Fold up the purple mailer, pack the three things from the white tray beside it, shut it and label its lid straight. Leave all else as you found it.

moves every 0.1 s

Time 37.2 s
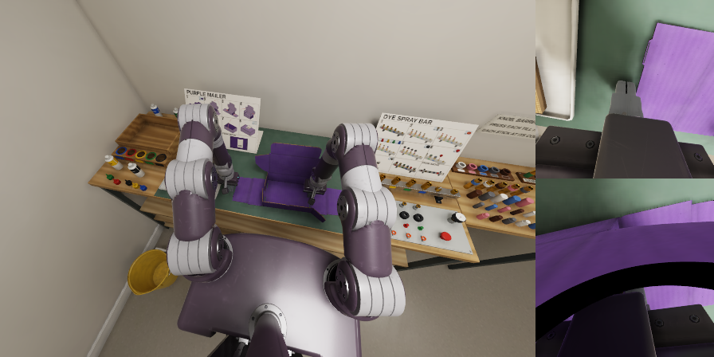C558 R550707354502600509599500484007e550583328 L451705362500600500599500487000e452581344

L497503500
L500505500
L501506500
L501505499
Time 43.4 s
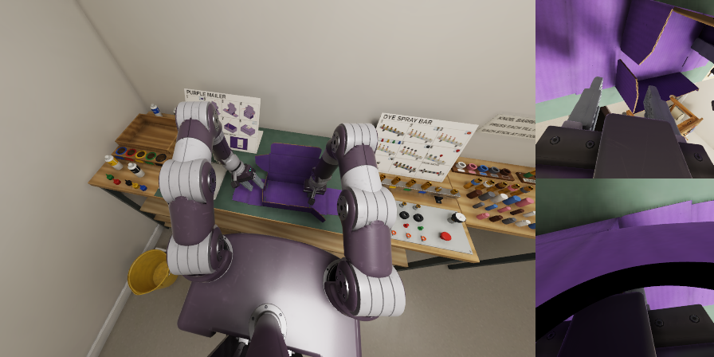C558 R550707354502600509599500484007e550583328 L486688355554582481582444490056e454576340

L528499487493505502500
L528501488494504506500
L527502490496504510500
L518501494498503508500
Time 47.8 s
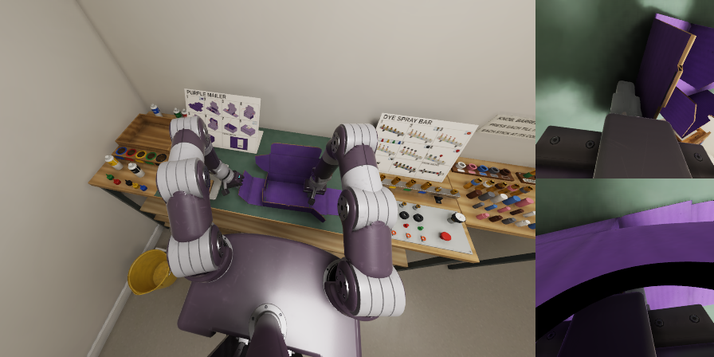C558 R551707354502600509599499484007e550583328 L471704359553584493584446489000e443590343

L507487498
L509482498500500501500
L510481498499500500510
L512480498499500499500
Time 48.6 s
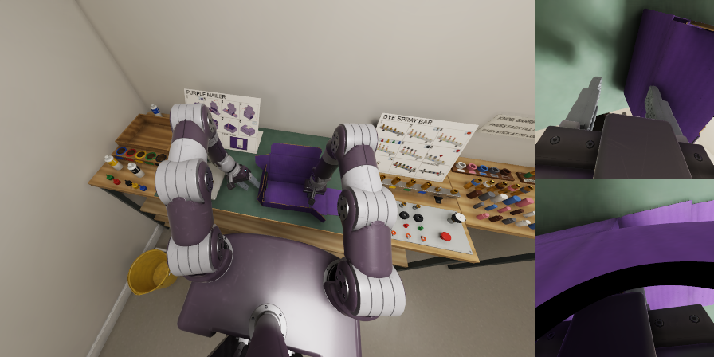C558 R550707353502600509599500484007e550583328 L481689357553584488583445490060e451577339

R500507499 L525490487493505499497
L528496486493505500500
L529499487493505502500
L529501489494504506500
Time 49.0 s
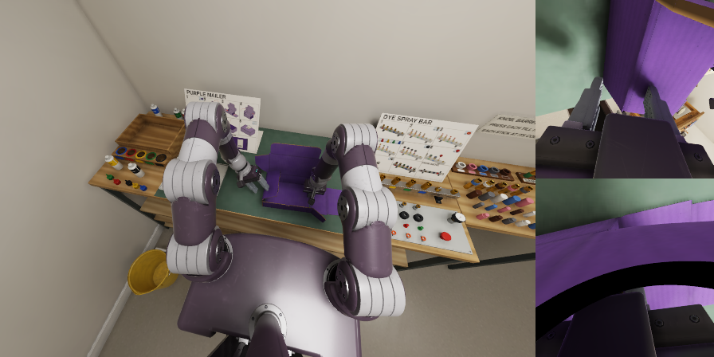C558 R551707354502600509599499484007e550583328 L492688352551583476583446489056e460576340

R500508499 L527502490495504510500
L518503493497503508500
hold
hold
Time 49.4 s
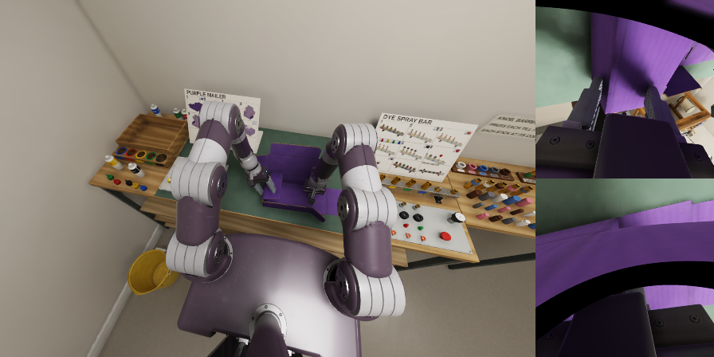C558 R550707354502600509599500484007e550583328 L498688350542586471588453489057e468576339

hold
R500507499 L500505497499501507500
L500509494497502515496
L499512493497502518500
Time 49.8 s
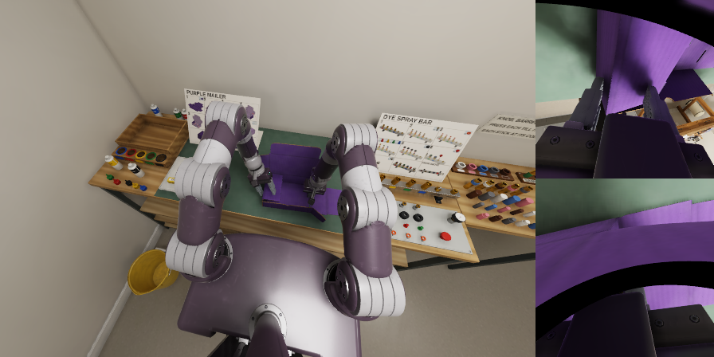C558 R550707354502600509599500484007e550583328 L498690348530590468593465488053e472576339

L499514492497502518492
L498517492498502518500
L499521492498501518493
L498525494500501516500
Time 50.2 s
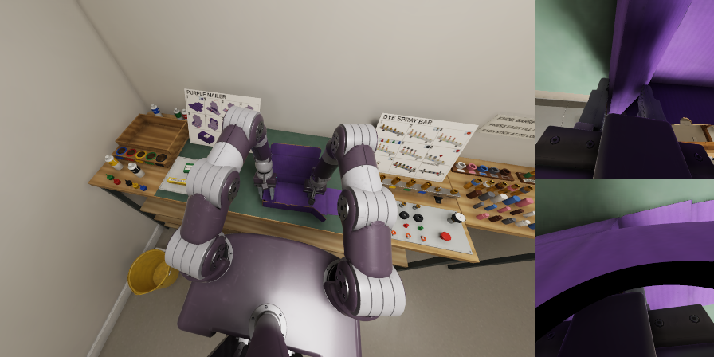C558 R550707354502600509599500484007e550583328 L497697346505594466599491487041e482580339

L498528494500501513500
L495518497498500508500
L493507499496500503490
L492501500495500501489
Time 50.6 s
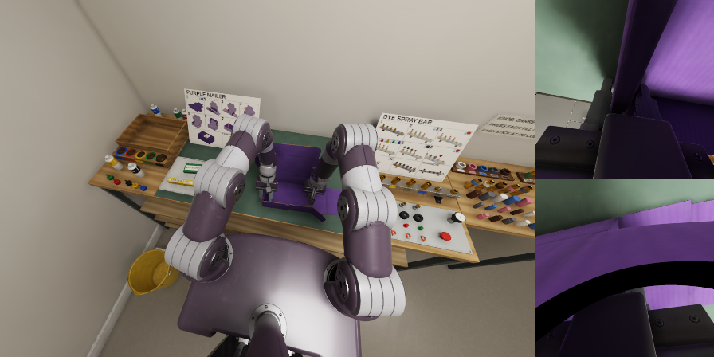C558 R550707354502600509599500484007e550583328 L495703345495593463599500487032e486587340

L493499500495500501490
L492499500494500501490
L491499499494500502490
L493500499496500502490
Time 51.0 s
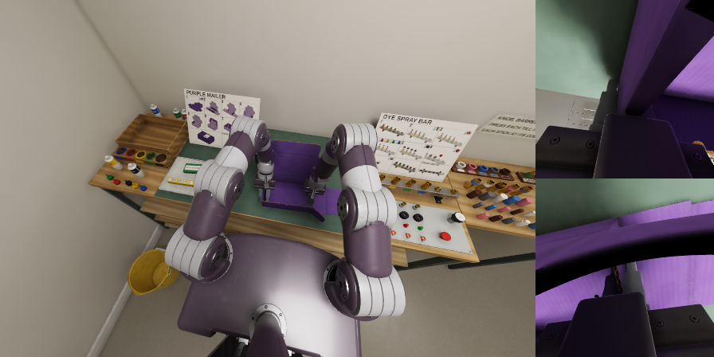C558 R550707354502600509599500483007e549583328 L493702346495590456599499487020e484589341

L495500499498500502490
L496501498499500502490
L497501498499500502491
L497501498499499501492
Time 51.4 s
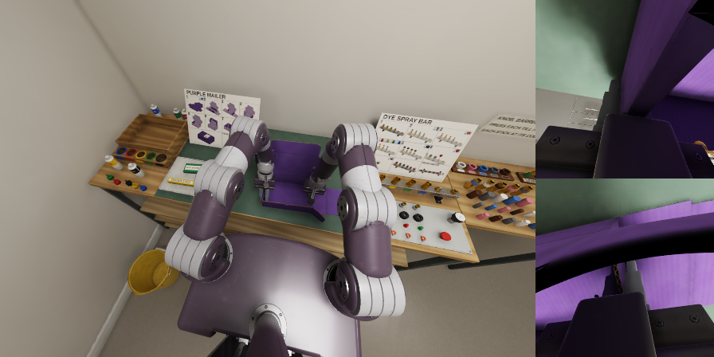C558 R550707354502600509599500483007e549583328 L492702346495590456599499486015e484590342

L497501498499499501492
L497501498499499501492
hold
hold
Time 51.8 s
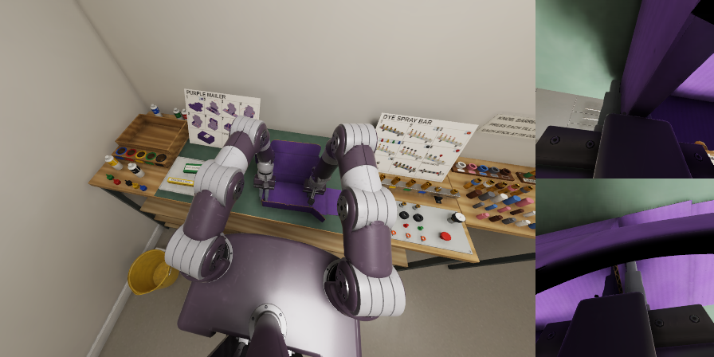C558 R550707354502600509599500483007e549583328 L492702346495590456599499486014e484590342

hold
hold
L497501498
hold
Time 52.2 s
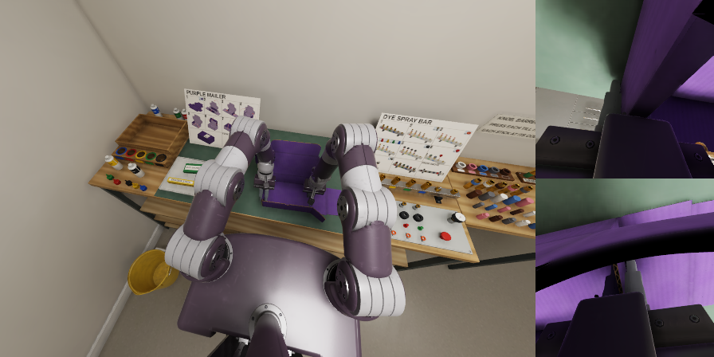C558 R550707354502600509599500483007e549583328 L492702346494590456599500487013e484590342

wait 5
L498503498
L498504498
L498506498
L498508498499500500509
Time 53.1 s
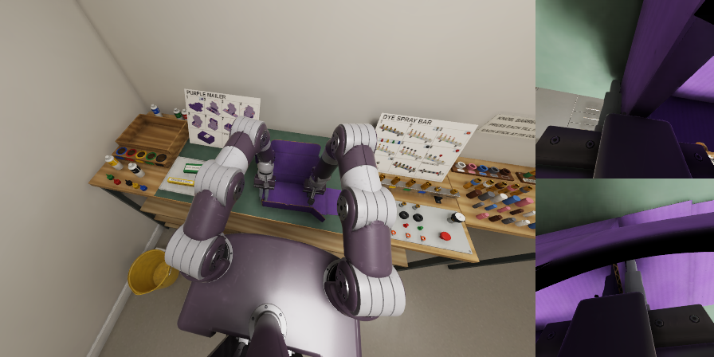C558 R550707354502600509599500483007e549583329 L492702346494590456599500486013e484590342

hold
R500508499
L498506497497499500500
L498508497
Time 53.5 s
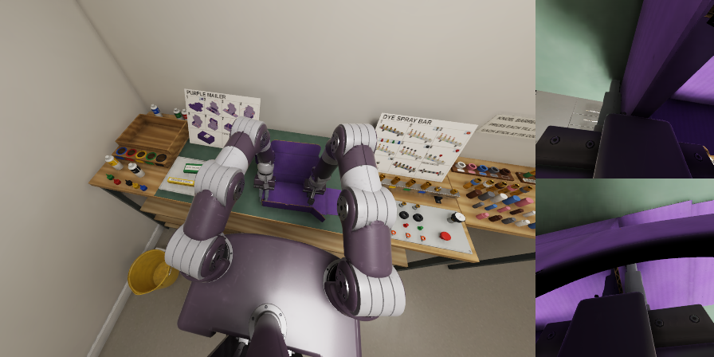C558 R550707354502600509599500483007e549583329 L492703347494590458599500486014e484590342

L498509497
L498510497495499501500
L497511496494499501500
L497511496
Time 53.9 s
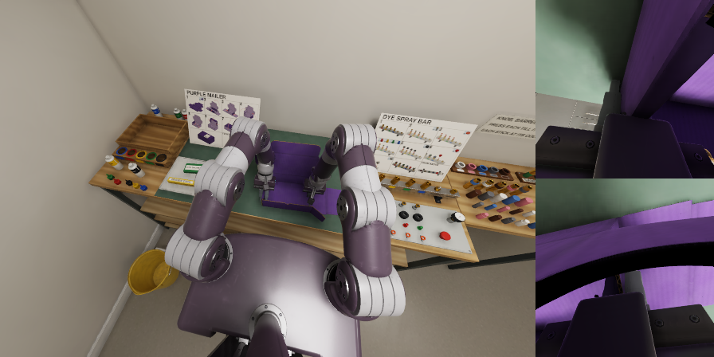C558 R550707355502600509599500483007e549583329 L492704347494591460599500486014e484590343

L497511496
hold
hold
R500500496500499502513 L497508495492499501490
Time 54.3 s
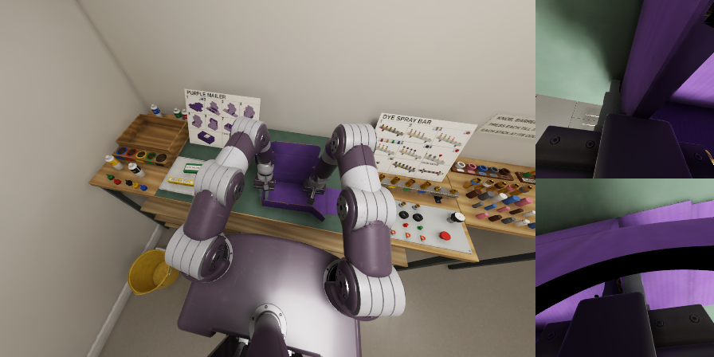C558 R550707354502600509599500484007e549583329 L492704348494592460599500486014e484590343

R500493494501499503500 L497506495
R500486495502498504500 L498506495
R499481495502498504500
R498480495502498505500
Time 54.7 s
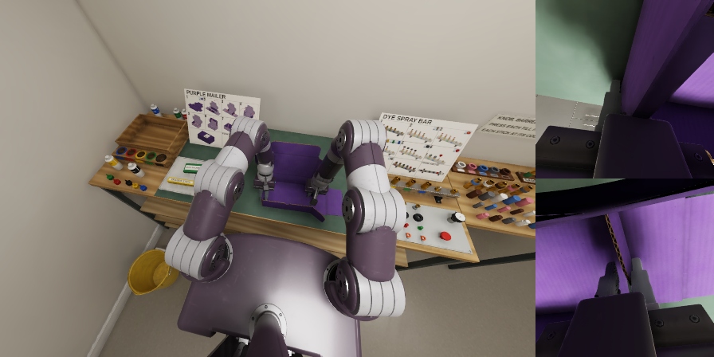C558 R550701351497599511599505486020e551578326 L492704347494592460599500486013e484590342

R497482495502498506500
R489487499504499508500
R480493506507501512500
R476496514509502514500
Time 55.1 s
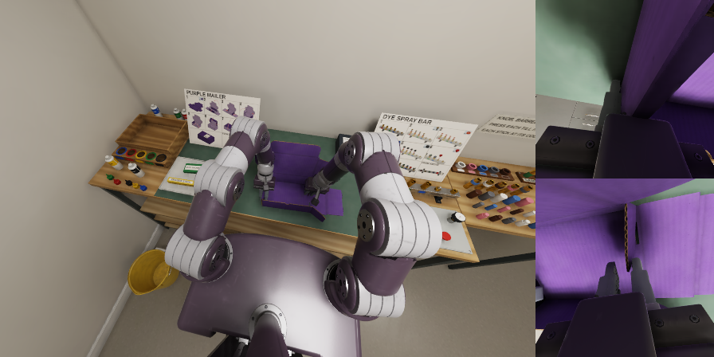C558 R545696352485597518598517487020e553576314 L492704347494592460599500486013e484590342

R476497521510501514500e502516484 Le499516506
R481497529509501513500
R486498535508502510500
R492499525505502506500
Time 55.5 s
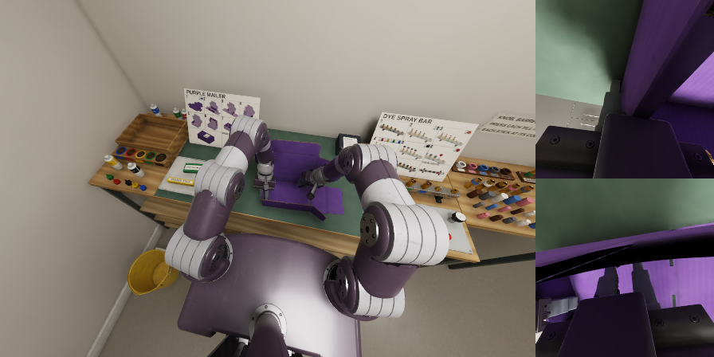C558 R537694365468589531592537488022e553582311 L492704347495592460599500487013e484589342

hold
hold
R500500498500500500494
R503493481495498498500
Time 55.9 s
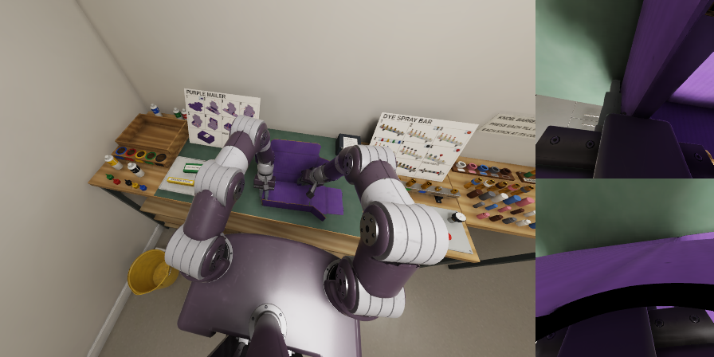C558 R537693365467589532592538488014e554583311 L492704347495592461599500487013e484589342

R508485460489496495494
R509479450485496493500
R509478448484496492497
R511482447483496492500
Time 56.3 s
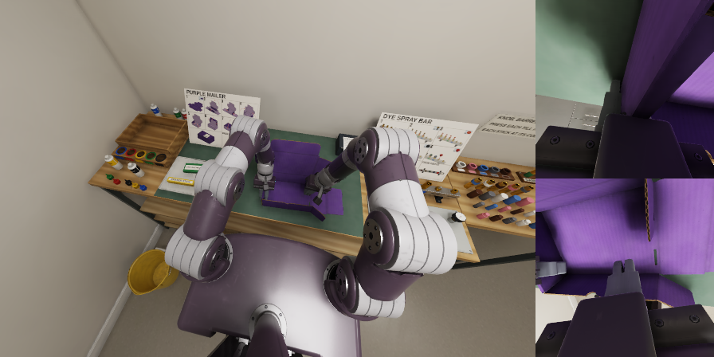C558 R541684344475596512596526487002e554568309 L492704347495592460599500486013e484589342

R515487446482496493497
R518494444483497494500
R519501444484497494500
R518511448485497495500
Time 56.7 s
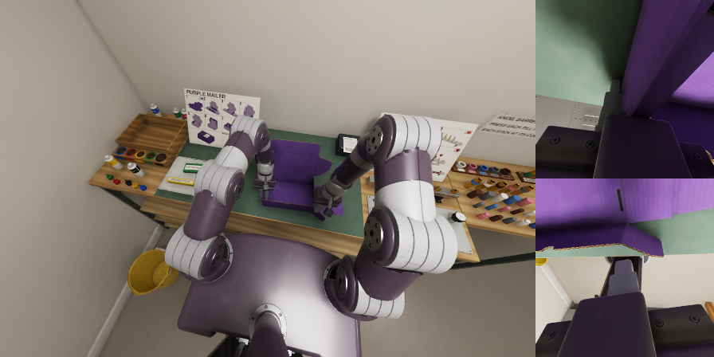C558 R549682322484598490598515487000e556560307 L492704347495592460599500486013e484589342

R516521456487498496500
R510535473492499497500
R506546491
R514540509500500499500
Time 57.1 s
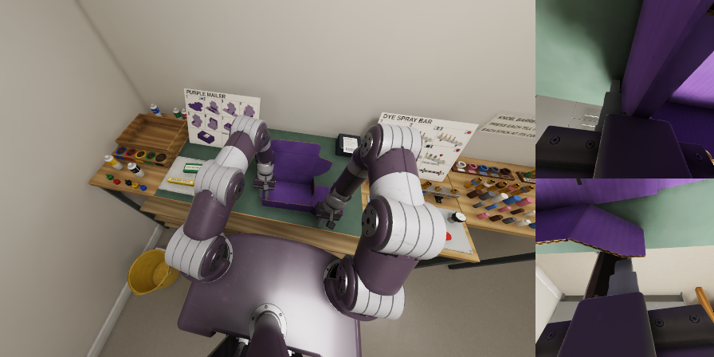C558 R554698313486597480599511487000e560571314 L492704347495592461599500486013e484589342

R526525523502500499500
R527511537505500499500
R520503547507501499500
R502499550507501498500
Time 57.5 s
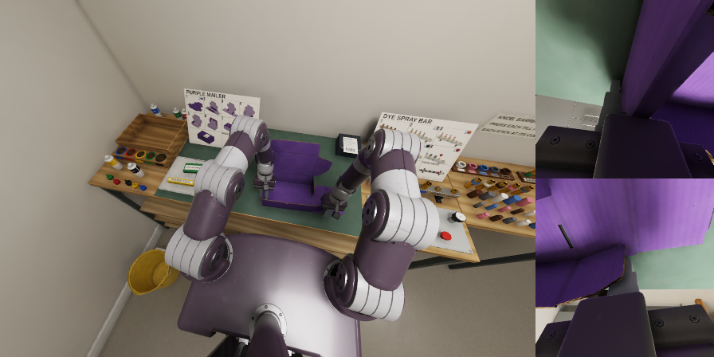C558 R563702330487598487598512487000e566579318 L492704347495592460599500487013e484589342

R483498548506501498500
R463499535
R451499519500500500500 L496506494491500501500
R449499499493499502500
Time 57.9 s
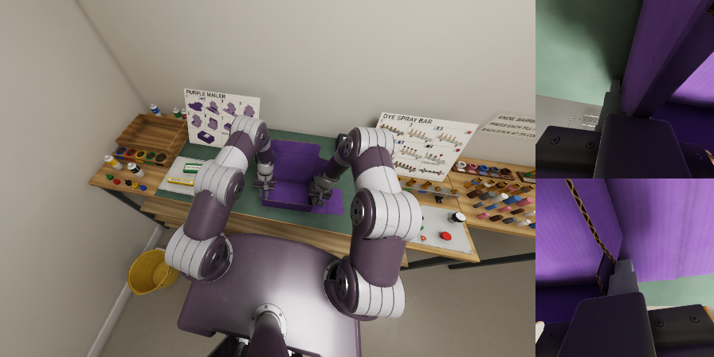C558 R548702341488599489599510487000e555580322 L492704347495592461599500486013e484589342

R454499487488499503500
R470500487490499502500
L498506494
hold
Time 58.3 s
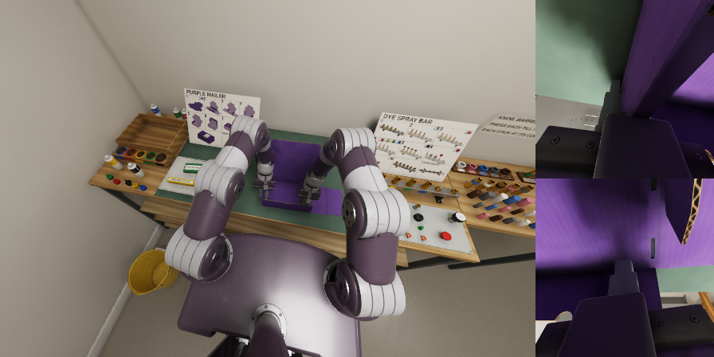C558 R538702338487597478599510487000e547582324 L492704347494592461599500486013e484589342

R502499501501500500500
R519498508506501499500
R540495516511501498500
R555494512511501497500
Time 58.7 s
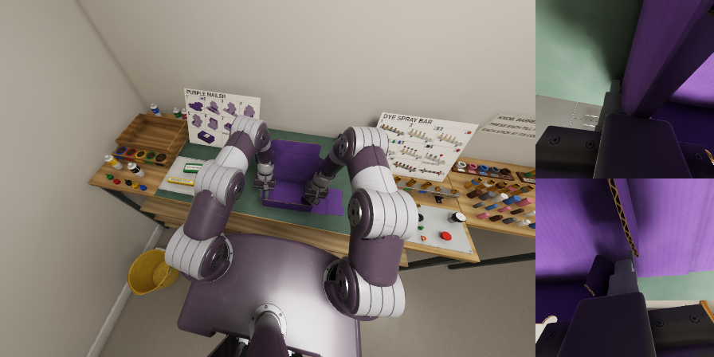C558 R549701342488599488599510487000e553580323 L492704347494592460599500486013e484589342

R559495504509501496500
R560496498506501495500
R560497496504500494500
R560497496503500494500
